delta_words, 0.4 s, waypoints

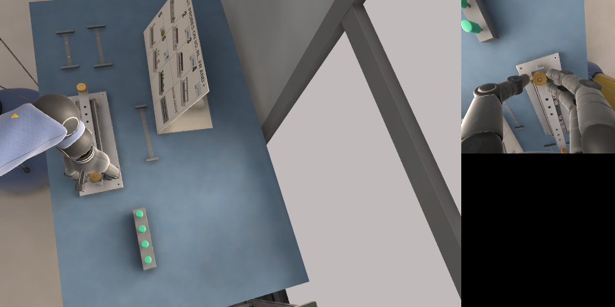R -227 1039 303, -1 100 0, -100 -1 10, 31, tips 0 -27 176, 15 26 178, -15 26 178. Base. Camera 2002, 15 93 35, 99 -16 0

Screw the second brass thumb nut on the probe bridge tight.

R away 2 tipaway 1 ccw 45 close 1t500500500i500500500m500500500 B500500500
